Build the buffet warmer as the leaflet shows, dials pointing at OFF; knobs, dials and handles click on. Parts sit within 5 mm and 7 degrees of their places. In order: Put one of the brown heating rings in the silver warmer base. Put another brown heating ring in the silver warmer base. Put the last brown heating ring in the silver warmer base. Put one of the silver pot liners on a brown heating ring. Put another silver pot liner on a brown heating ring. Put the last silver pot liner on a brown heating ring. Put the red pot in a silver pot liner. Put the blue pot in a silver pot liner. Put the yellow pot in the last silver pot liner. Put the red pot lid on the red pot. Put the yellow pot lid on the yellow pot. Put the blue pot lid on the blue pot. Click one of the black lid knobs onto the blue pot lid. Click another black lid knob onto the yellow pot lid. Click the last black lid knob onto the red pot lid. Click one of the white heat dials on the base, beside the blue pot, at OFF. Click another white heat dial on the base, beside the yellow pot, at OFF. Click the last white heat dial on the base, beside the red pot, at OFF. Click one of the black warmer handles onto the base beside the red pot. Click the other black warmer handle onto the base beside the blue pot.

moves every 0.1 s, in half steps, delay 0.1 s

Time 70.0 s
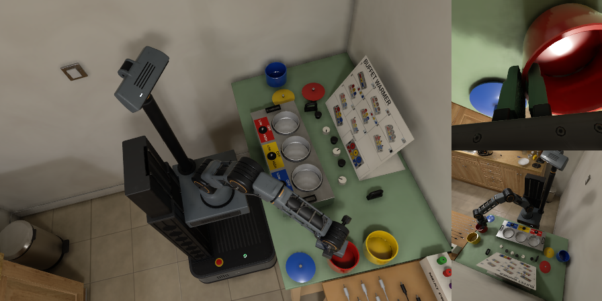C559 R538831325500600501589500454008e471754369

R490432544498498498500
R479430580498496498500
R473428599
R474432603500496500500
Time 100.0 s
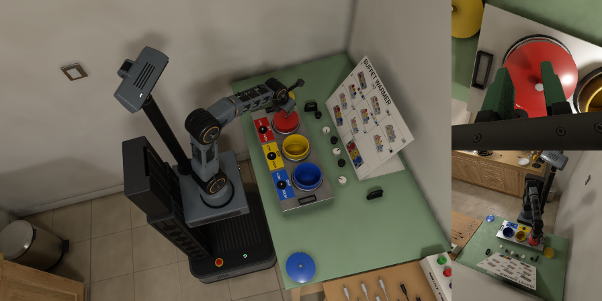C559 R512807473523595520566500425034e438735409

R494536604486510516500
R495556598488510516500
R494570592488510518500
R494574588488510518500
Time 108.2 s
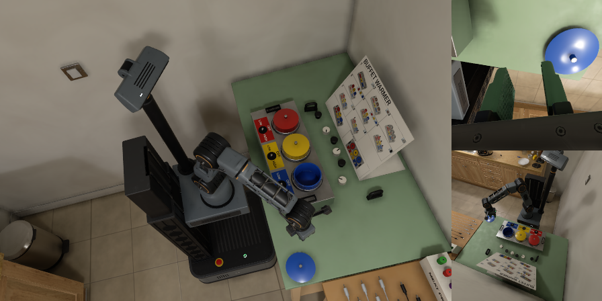C559 R512813335500600501554501416034e448738383

R496578410
R496564430
R497548450
R498526474
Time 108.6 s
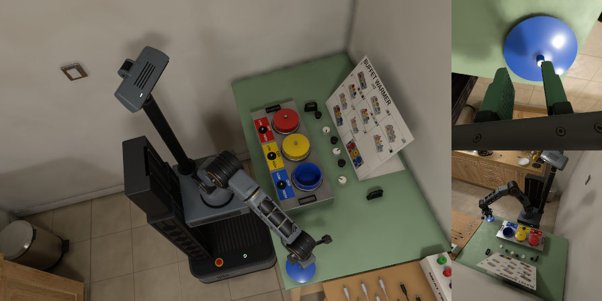C559 R511829316500600501555501416034e456745370

R501508490
hold
hold
R502518500
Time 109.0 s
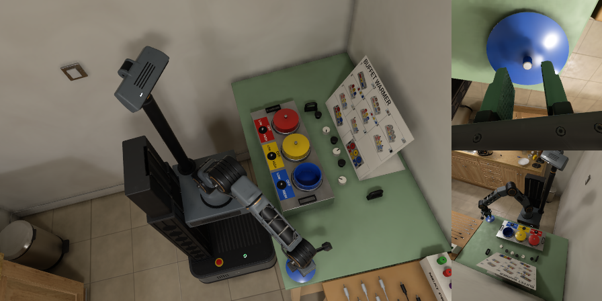C559 R510832312500600500555500416034e457747368

R502534500500502500488
R502538500
R500532500
R500518500
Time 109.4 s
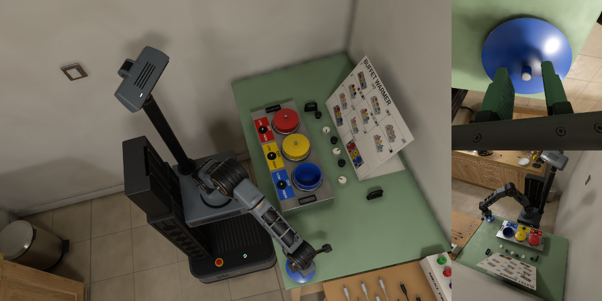C559 R511838312500600500554500416034e459749366

hold
hold
R500500500500500500478
hold
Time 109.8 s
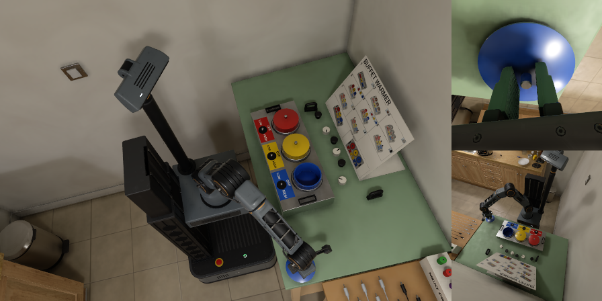C559 R511840312500600500554500416022e459749365

hold
hold
hold
hold
R501472506
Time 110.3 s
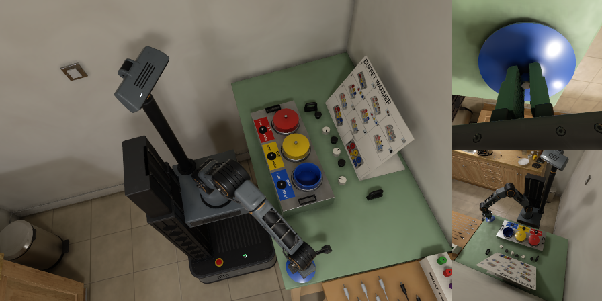C559 R511840312500600500554500416011e459749365

R502444516
R509426549
R515422581
R520418598
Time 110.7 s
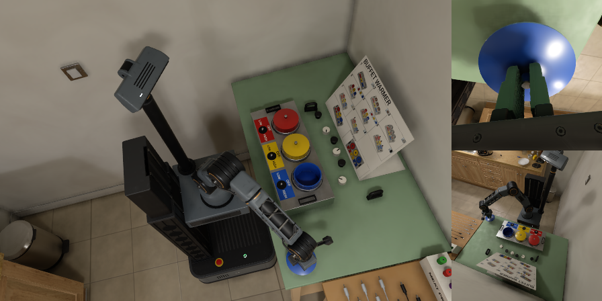C559 R512828319500600500554500416011e456745371

R520416602
R520422604
R521430610500498500500
R522452618
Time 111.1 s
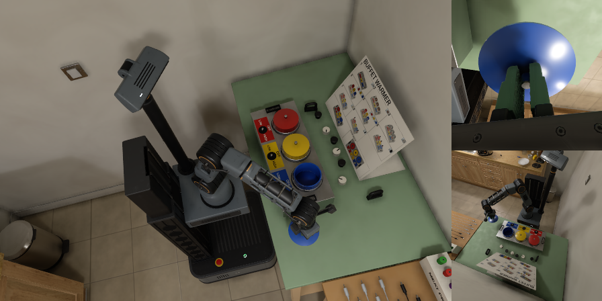C559 R516811342500600500554500416011e449738384

R523478624
R524496628
R524504632
R524510630
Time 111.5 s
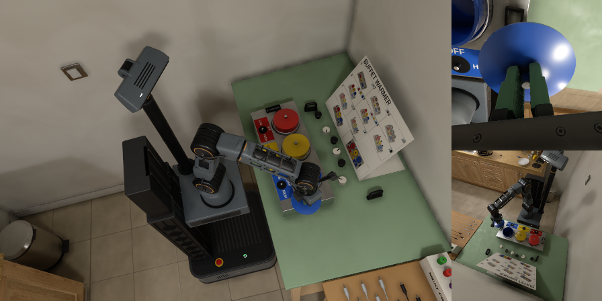C559 R521806369500600499554499416011e443736393

R523512622
R520510600
R514508573500500502500
R507504539
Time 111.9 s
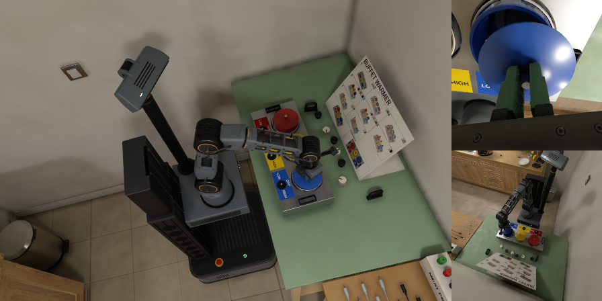C559 R525808393500600499555499416011e444736398

hold
hold
hold
R500502500
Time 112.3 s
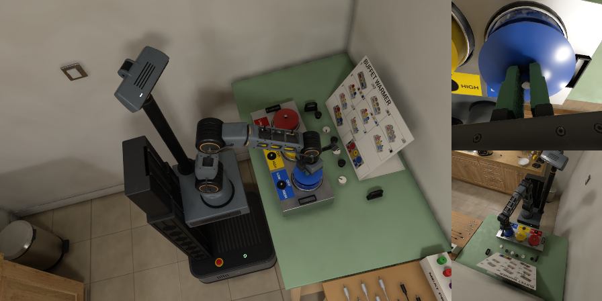C559 R526809396500600500554500416011e445736399

R500510500
R500518500
R500518500
R500514500
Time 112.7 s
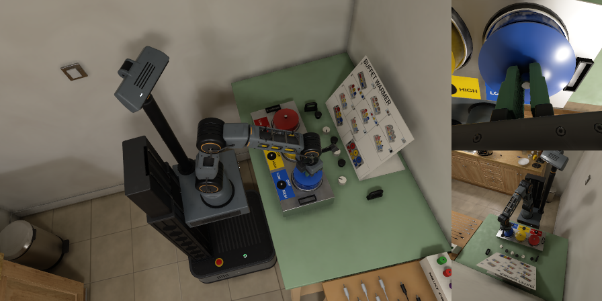C559 R526812396499600500554500416011e446736399

R500512500
R500512500
hold
hold
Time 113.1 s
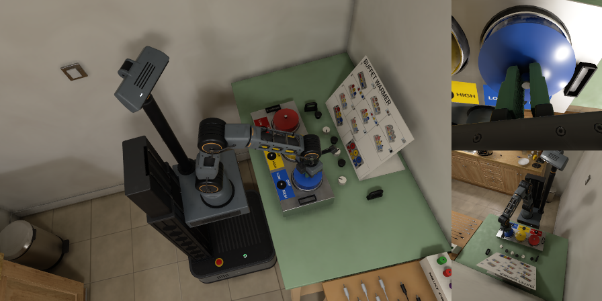C559 R526814396500600500554500416011e446736399

hold
R500502500500500500513
hold
hold
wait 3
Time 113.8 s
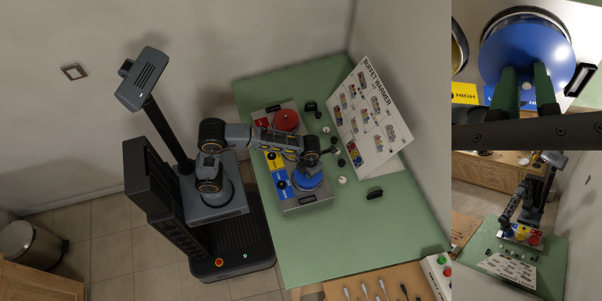C559 R526815396500600500554500416023e446736399

hold
hold
R500480500500500500532
R506464503500502500500
R537470521500508500500
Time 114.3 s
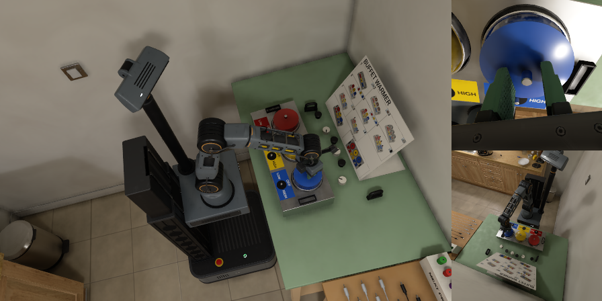C559 R526812396500600500554500416037e446736399

R574486540500516500500
R598498551500520500500
R602508555500520500500
R596532553500522500500
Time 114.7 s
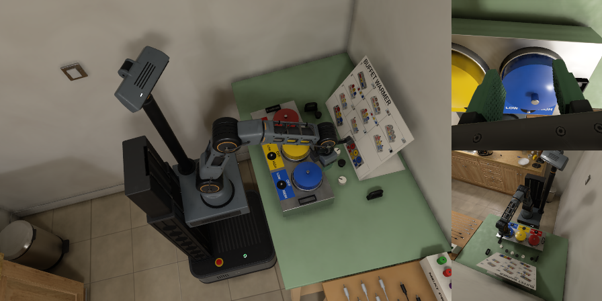C559 R542809405500600500544500410056e457740400

R587558547502522498500
R570580537502520498500
R554592529500520498500
R537580521500516498500
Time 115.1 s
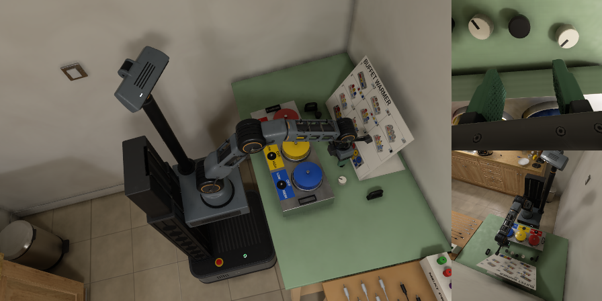C559 R559822414499600500529500404056e476751404

R526558513500512498500
R513530506
hold
R500500500
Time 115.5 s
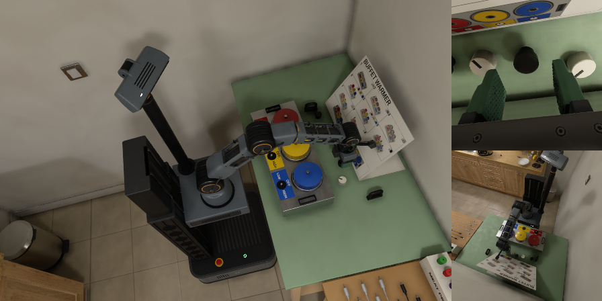C559 R564833417500600500522500403056e484759407

hold
R500502500
R500514500
R500528500
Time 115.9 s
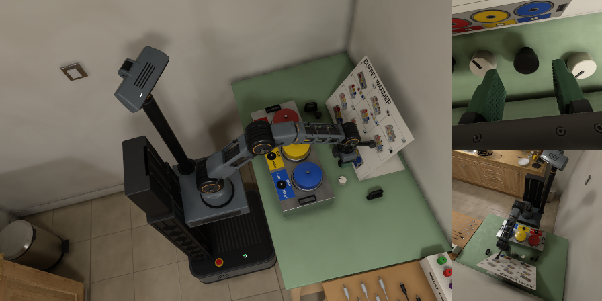C559 R564833417500600500522500403056e484758407

R500532500
R500530500502500500486
R500526500
R500524500
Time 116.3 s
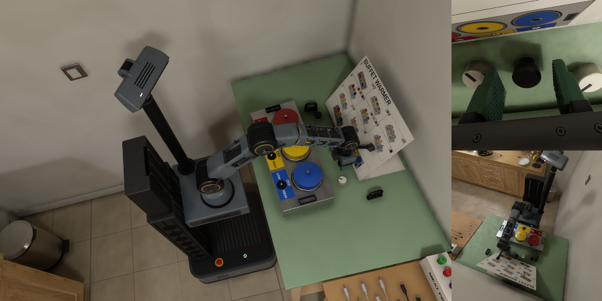C559 R564840417500600501522501403056e485760407

R500516500
hold
hold
R500498500500500500460
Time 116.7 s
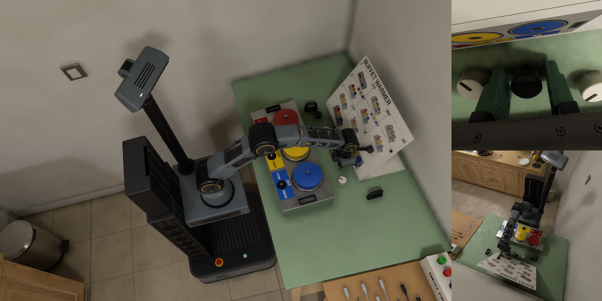C559 R564843417500600501522501403042e486761407

R500498500500500500460
R500500500500500500467
hold
R500500500
hold
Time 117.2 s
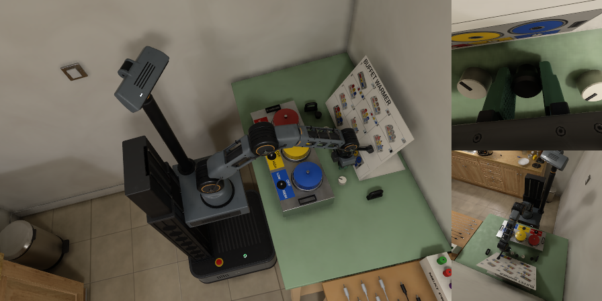C559 R564843417500600501522501403030e486761407

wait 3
R498474498500502500500
R491446495500504500500
R465426481500506500500
R441416468498508502500
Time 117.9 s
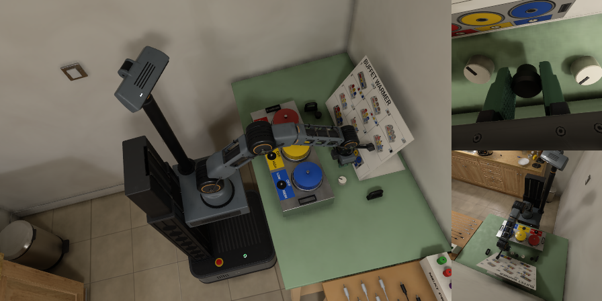C559 R563835416501600501520501402030e484759406

R428410459498508502500
R424410458500510500500
R424410458500510502500
R424410458500510502500
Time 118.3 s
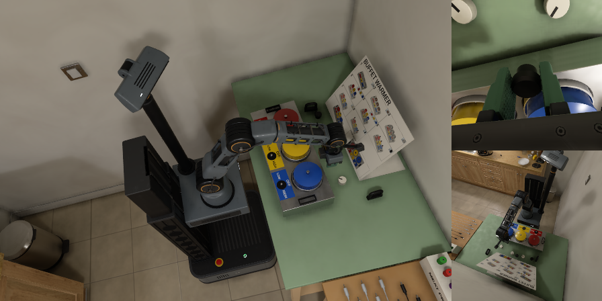C559 R547816408501600500514500401030e468745402

R421422456500510502500
R419438457500510502500
R435476465498508502500
R454508476
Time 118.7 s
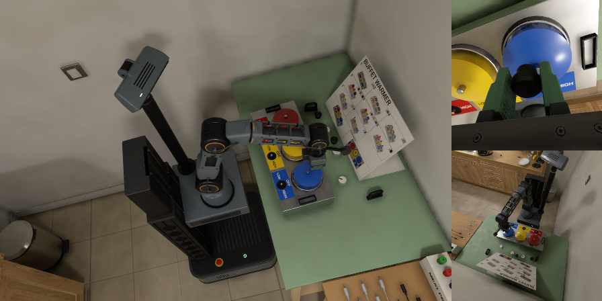C559 R530801398500600501506501400030e449737399

R478516489500502500500
R494506497500502500500
hold
hold
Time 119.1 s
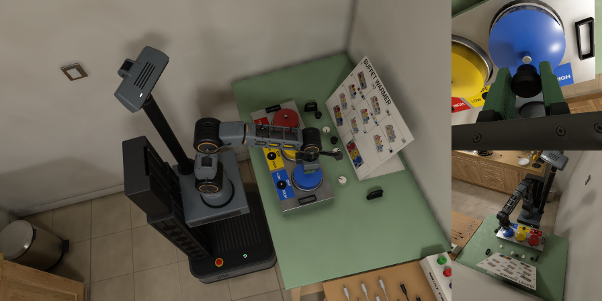C559 R526803396500600500505500400030e443735399

R500504500
R500518500
R498534500
R498534498
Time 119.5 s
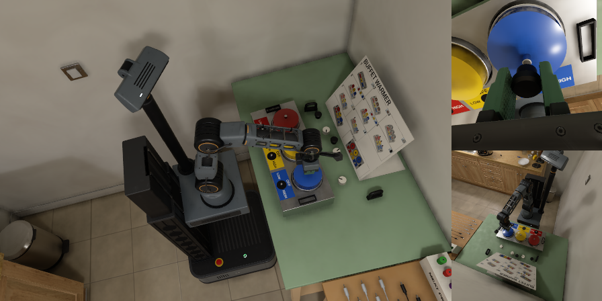C559 R526806396500600500505500400030e444736399

R500524498
R500520500
R500520500
R500512500
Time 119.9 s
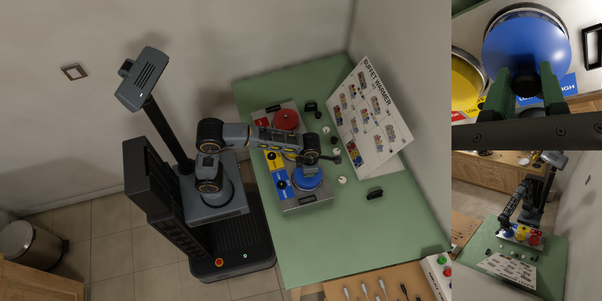C559 R526811396500600500505500400030e445736399

hold
hold
R500510500
R498518500
R498528500
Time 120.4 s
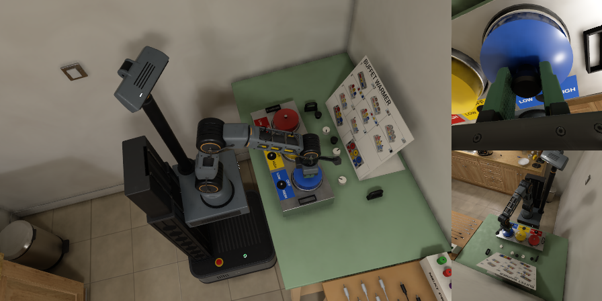C559 R526812396500600500505500400030e446736398

R498534500
R498536500
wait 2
R498526500
R498516500
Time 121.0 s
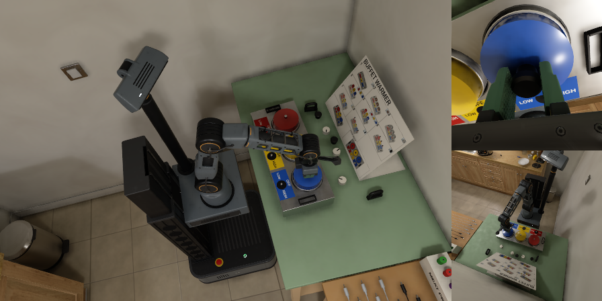C559 R526812396501600500505500400030e446736398

R500506500
R500498500
R500496500
hold
